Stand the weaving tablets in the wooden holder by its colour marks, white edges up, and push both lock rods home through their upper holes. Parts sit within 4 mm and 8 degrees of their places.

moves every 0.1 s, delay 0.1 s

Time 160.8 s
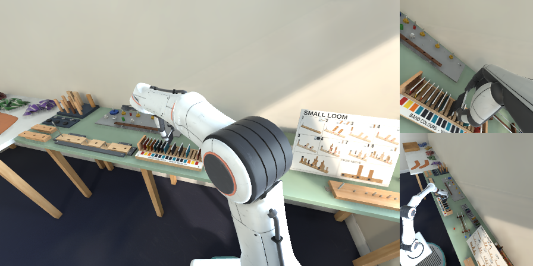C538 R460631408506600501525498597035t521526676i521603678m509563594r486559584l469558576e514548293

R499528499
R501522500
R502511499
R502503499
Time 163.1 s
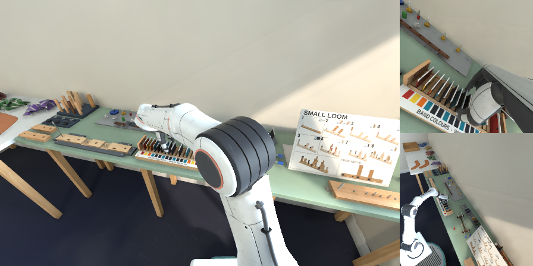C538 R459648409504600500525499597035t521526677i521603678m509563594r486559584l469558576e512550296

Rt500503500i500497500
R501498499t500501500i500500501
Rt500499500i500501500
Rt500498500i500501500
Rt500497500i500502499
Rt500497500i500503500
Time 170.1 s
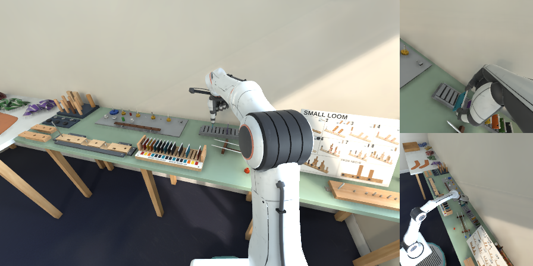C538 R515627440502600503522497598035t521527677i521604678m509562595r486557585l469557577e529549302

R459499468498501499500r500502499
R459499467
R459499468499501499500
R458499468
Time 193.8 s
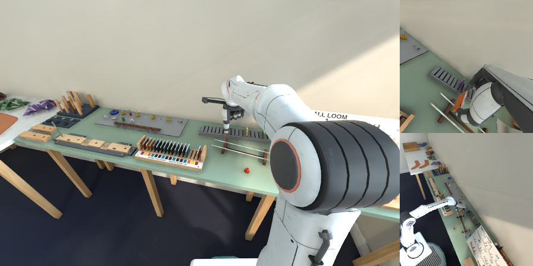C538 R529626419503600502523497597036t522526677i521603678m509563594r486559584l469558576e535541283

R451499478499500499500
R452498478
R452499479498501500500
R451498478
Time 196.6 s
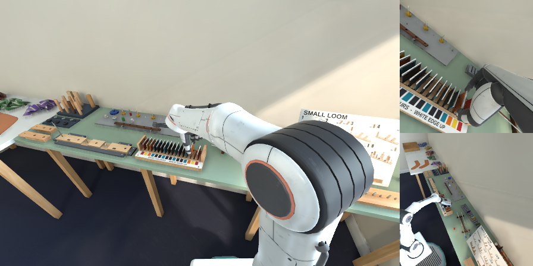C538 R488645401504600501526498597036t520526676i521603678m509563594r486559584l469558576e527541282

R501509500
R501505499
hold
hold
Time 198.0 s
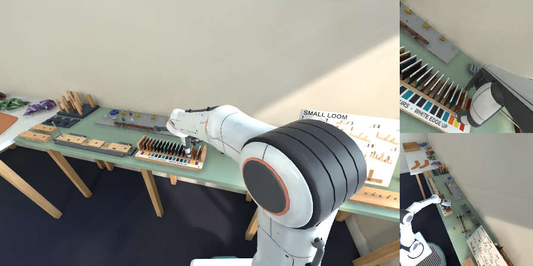C538 R488647401503600502526498597047t520519677i521612679m509562597r486558585l469557577e526542282

Rt501498500m500499507r500501505l500501504
Rm500500505l500500502
Rr500500503l500500502
Rm500500502r500499502
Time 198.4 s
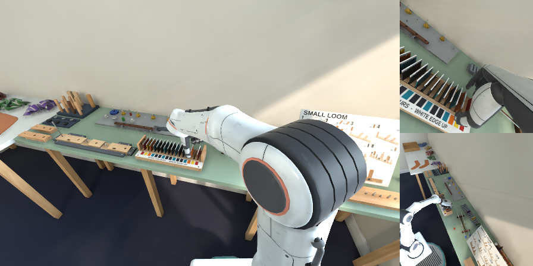C538 R488647401503600502526498597051t521517677i521616679m509562604r486559590l469558581e526542282

R501498500l501500502
Rr500499502l501499501
R501498499r500499502l501499501
R500496499
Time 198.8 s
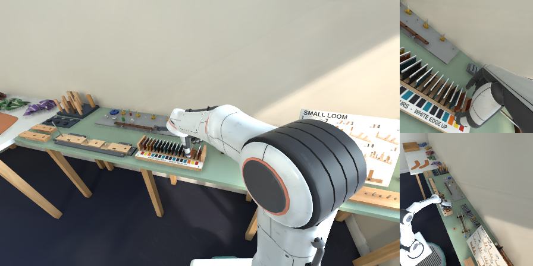C538 R488647401503600502526498597051t521517677i521616679m509562605r486558593l469557583e526542282

R500486499r500499501l500499501
R502477499
R505472501l501499501
R511474505
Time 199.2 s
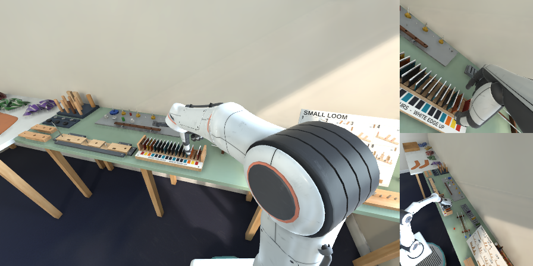C538 R489639402503600502526497597051t521517677i521616679m509562605r486557594l469556584e528541280

R523482512
R536492517500499501500
R545498522
R549498524500499501500
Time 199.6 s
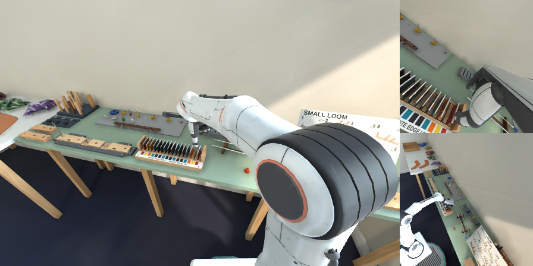C538 R503634409503600501525498597051t521517677i521616679m509562605r486557594l470555584e531541281

R550499525
R550499525
R550499525501499500500
R549499524
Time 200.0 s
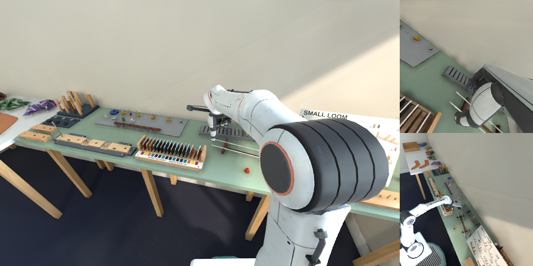C538 R524634420501600501523499597051t521517677i521617679m509562605r486557594l470555584e534542287

R550499525
R550499525501500500500
R550499525501499501500
R549499524
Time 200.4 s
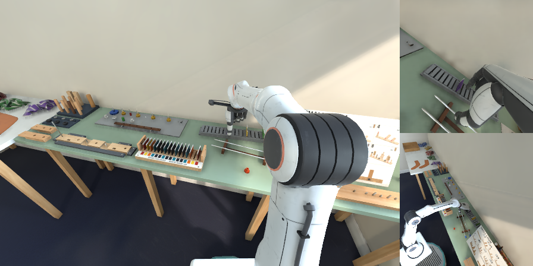C538 R546634431500600501522499598051t521517677i521617679m509562605r486557594l470555584e539546296

R549499524
R548500524502499500500
R542504521
R534509517501500500500
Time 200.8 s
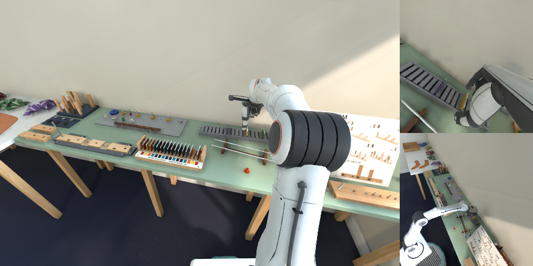C538 R566635442499600501520499598051t521517677i521617679m509562605r486557594l470555584e546552307

R521515510
R510518504
R501512500
hold
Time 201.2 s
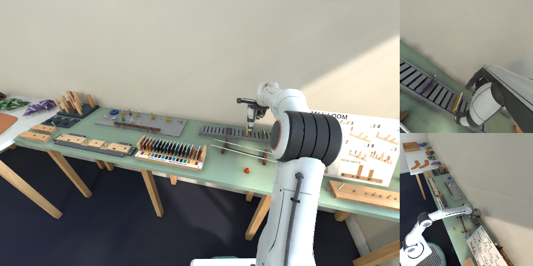C538 R572642445499600501521499598051t521517677i521617679m509562605r486557594l470555584e549555311

hold
R500499499
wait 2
R499499499
hold
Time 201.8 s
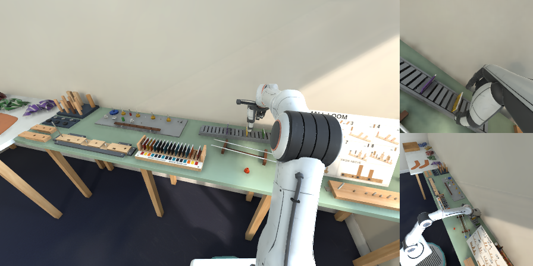C538 R572642445500600502521498598051t521517677i521617679m509562605r486557594l470555584e548555311

R499499499
hold
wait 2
R498502500t500505500i500496500
R497506500
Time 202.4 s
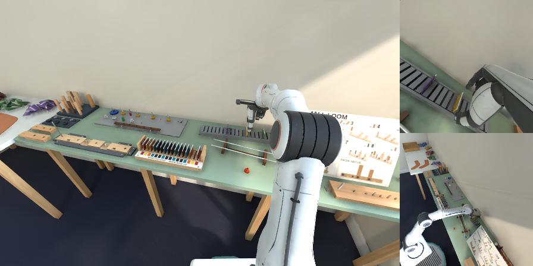C538 R572642445500600502521498598051t521517677i521617679m509562605r486557594l470555584e548555311

R498509500i500495500
R499509499t500504500i500495500
R500509499t499504500i500494500
R500508499t500504500i500494500
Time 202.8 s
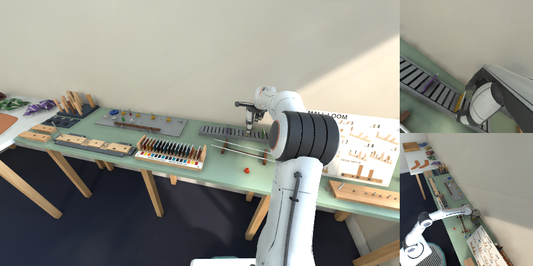C538 R571646445500600502521498598042t522523677i521610679m509562605r486557594l470555584e548555312

Rt500504500i500493500
R500498499t500504500i500493500
R500487499t500500499i500493500
R500476499t500503499i500495499m500500499r500500499
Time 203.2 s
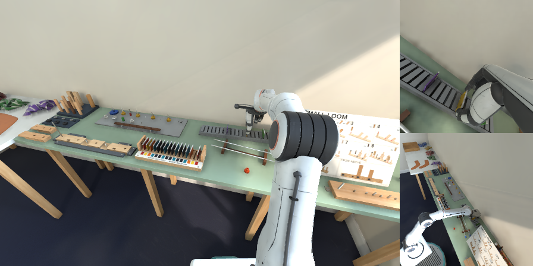C538 R571647445500600502521498598036t521526677i521604679m509561605r486557594l470555584e548555312

R500465499t501506499i501494498m500500496r500500496l500501497
R499460498i501496499m500499495l501500496
R493464495t501509499i501495499m500500495r500500496l501500496
R485474491500500501500t500507499i500494499m500500495r500500496l500501497
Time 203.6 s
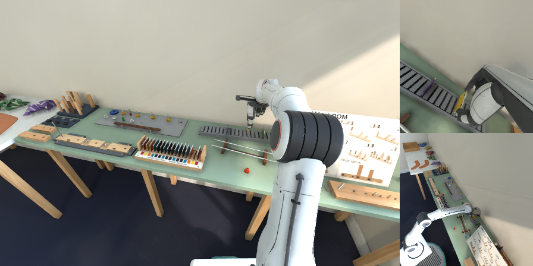C538 R571632445500600502521498598035t522526676i522603678m509561601r486557591l470556581e547553308

R474486484m500500496r500500496l500501497
R465493477t500506500m500501496r500501496l500501497
R457497474500501501500
R456498473
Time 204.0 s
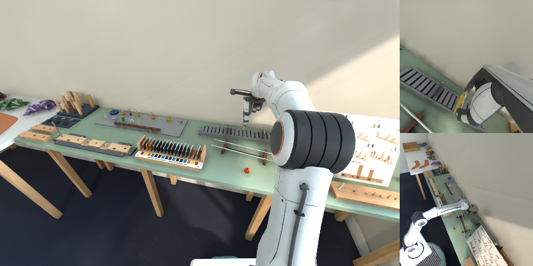C538 R558627437499600503521497598035t521526677i521603678m509562596r486557586l470557577e542547298

R455499473499501502500r499502498l500501499
R456499473
R456499473
R456499473500500501500
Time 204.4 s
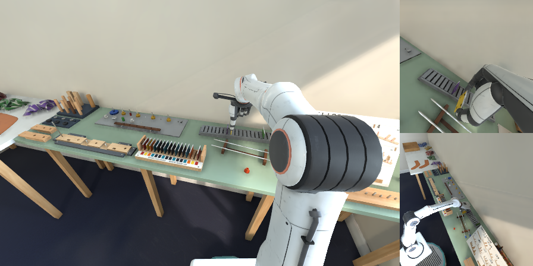C538 R538626426497600503523498597036t521526677i521603678m509562595r486559584l469558576e537542287

R455499472500501502500
R455498472
R456498473499500502500
R456499473499500502500
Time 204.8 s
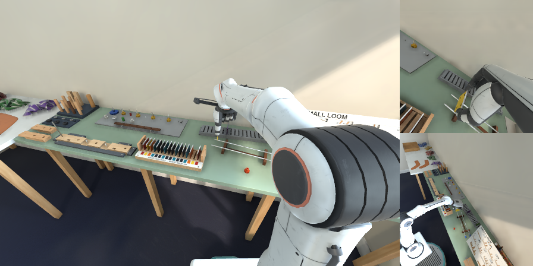C538 R518626414496600504524497597036t521526677i521603678m509562595r486559584l469558576e534540277

R456499473499501502500
R458500474499501502500
R465504478
R474511484
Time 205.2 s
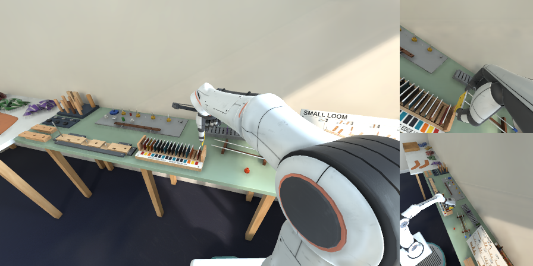C538 R499626403494600504525497597036t521526677i521603678m509562595r486559584l469558576e534539272

R485522491499500501500
R494529496
R499529498
R501522499
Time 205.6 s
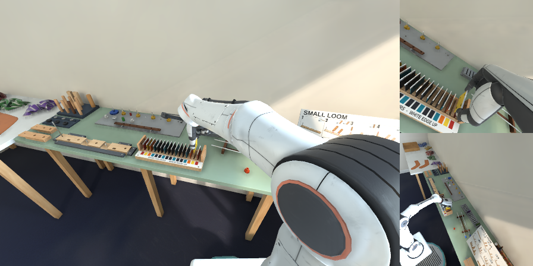C538 R493636400493600503525498597036t521526677i521603678m509562595r486559584l469558576e532539274

R501512500
hold
R501499499
hold
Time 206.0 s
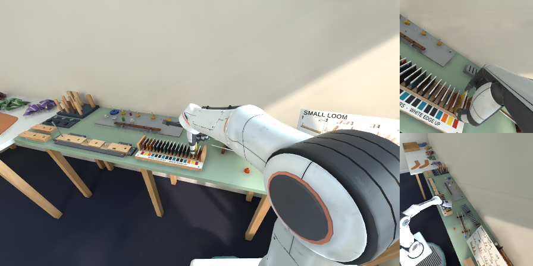C538 R493641400493600503525499597036t521526677i521603678m509562595r486559584l469558576e532540275

hold
R501502501499500501500
R501505501
R501509501499499501500
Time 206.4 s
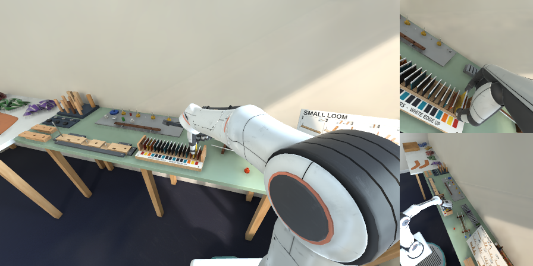C538 R493642400492600502525500597036t521526677i521603678m509562595r486559584l469558576e531540276

R500511500
R500511499500500500500
R500509499
R501504499
